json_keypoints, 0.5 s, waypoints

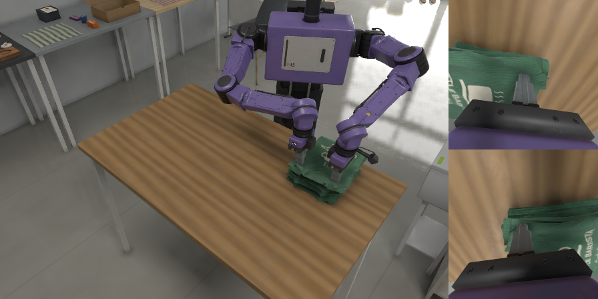R 529 2 84, 3 5 -100, -87 50 0, 0. L 596 124 84, -2 -4 -100, 87 -50 0, 0. Base. Camera 1497 -89 941, -75 -14 -65, -17 98 -2
{"right": {"points": [525.2, -3.9, 203.7, 537.4, -3.1, 83.9, 520.0, 6.8, 83.9]}, "left": {"points": [599.1, 129.1, 203.5, 604.8, 118.7, 83.7, 587.5, 128.7, 83.6]}, "base": [0.0, 0.0, 0.000]}

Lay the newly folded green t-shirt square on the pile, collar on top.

{"right": {"points": [525.2, -9.6, 203.2, 537.4, -9.0, 83.4, 520.3, 1.3, 83.3]}, "left": {"points": [603.3, 121.6, 203.6, 608.8, 111.2, 83.7, 591.7, 121.5, 83.7]}}
